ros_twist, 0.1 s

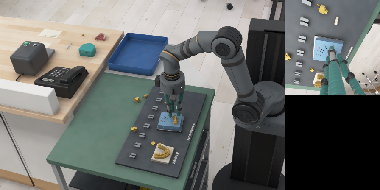R 171 -372 81, 1 0 -100, -87 50 -1, 26. Base. Camera 1315 -8 1255, -69 -30 -66, -33 94 -9

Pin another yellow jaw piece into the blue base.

twist: {linear: {x: 0.041, y: -0.094, z: 0.065}, angular: {x: 0.09, y: -0.05, z: -1.14}}
gripper: {position: 0.026}
cmd_vel: {linear: {x: 0.000, y: 0.000}, angular: {z: 0.00}}
